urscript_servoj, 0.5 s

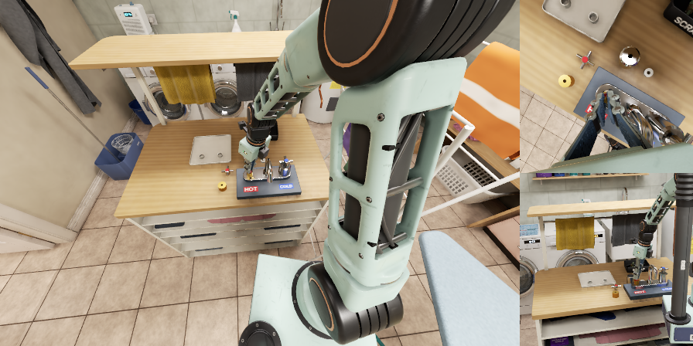R joints -23 22 7 118 7 29 -35, 426 253 95, 11 18 -98, 86 -52 0, 6. Torso joints 368. Camera -7 146 646, 60 9 -80, 15 -99 0
servoj([-0.3974, 0.3812, 0.1248, 2.0638, 0.1214, 0.5111, -0.6186])
rq_move(243)
set_torso([0.368])

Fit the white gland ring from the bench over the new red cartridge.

servoj([-0.4041, 0.3847, 0.1187, 2.0590, 0.1139, 0.5221, -0.6108])
rq_move(211)
